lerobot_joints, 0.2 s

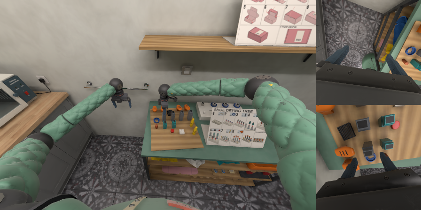R joints 82 25 -106 93 -99 71 -29, 771 -2 966, 0 0 -100, -98 -18 0, 66. L joints 39 45 -41 102 58 -103 41, 760 331 1005, 0 0 -100, 6 -100 0, 110. Torso joints 874. Base. Camera 149 8 1636, 71 4 -70, 6 -100 0
{"right_j1.pos": 82.5, "right_j2.pos": 24.7, "right_j3.pos": -106.2, "right_j4.pos": 93.2, "right_j5.pos": -98.9, "right_j6.pos": 71.2, "right_j7.pos": -29.3, "right_grip.pos": 60, "left_j1.pos": 38.7, "left_j2.pos": 44.9, "left_j3.pos": -40.9, "left_j4.pos": 102.0, "left_j5.pos": 57.7, "left_j6.pos": -102.7, "left_j7.pos": 41.5, "left_grip.pos": 100, "t1.pos": 874.1, "forward.pos": 0.0, "left.pos": 0.0, "turn_left.pos": 0.0}

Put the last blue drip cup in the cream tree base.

{"right_j1.pos": 80.2, "right_j2.pos": 20.6, "right_j3.pos": -107.2, "right_j4.pos": 90.3, "right_j5.pos": -100.4, "right_j6.pos": 69.4, "right_j7.pos": -27.4, "right_grip.pos": 60, "left_j1.pos": 38.7, "left_j2.pos": 44.9, "left_j3.pos": -41.0, "left_j4.pos": 102.0, "left_j5.pos": 57.6, "left_j6.pos": -102.6, "left_j7.pos": 41.5, "left_grip.pos": 100, "t1.pos": 875.2, "forward.pos": 0.0, "left.pos": 0.0, "turn_left.pos": 0.0}
